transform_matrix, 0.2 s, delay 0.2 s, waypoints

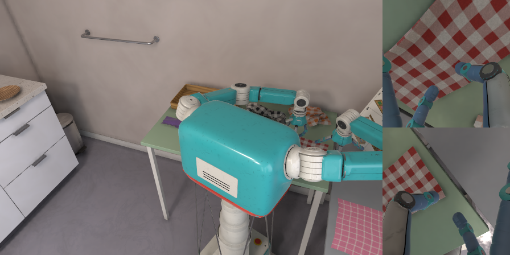R 428 -272 146, 32 10 -94, -88 -34 -34, 29, tips 0 -21 123, 93 0 111, 0 21 123, -93 0 111. L 472 -56 83, -1 0 -100, -29 96 0, 34, tips 0 24 123, 95 0 110, 0 -23 123, -95 0 110. Base. Camera -696 -468 1095, 55 55 -62, 65 -75 -9
right matrix: 0.349 -0.879 0.324 0.428 -0.937 -0.337 0.096 -0.272 0.024 -0.337 -0.941 0.146; gripper: 0.029; thumb: 0.000 -0.021 0.123; index: 0.093 0.000 0.111; middle: 0.000 0.021 0.123; ring: -0.093 0.000 0.111
left matrix: -0.958 -0.286 -0.008 0.472 -0.286 0.958 0.001 -0.056 0.008 0.003 -1.000 0.083; gripper: 0.034; thumb: 0.000 0.024 0.123; index: 0.095 0.000 0.110; middle: 0.000 -0.023 0.123; ring: -0.095 0.000 0.110
base: 0.000 0.000 0.000

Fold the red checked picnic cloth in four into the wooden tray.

right thumb: 0.000 -0.022 0.123; index: 0.096 0.000 0.109; middle: 0.000 0.022 0.123; ring: -0.096 0.000 0.109
left matrix: -0.961 -0.277 -0.004 0.474 -0.277 0.961 0.000 -0.063 0.003 0.001 -1.000 0.031; gripper: 0.035; index: 0.097 0.000 0.108; middle: 0.000 -0.024 0.123; ring: -0.097 0.000 0.108
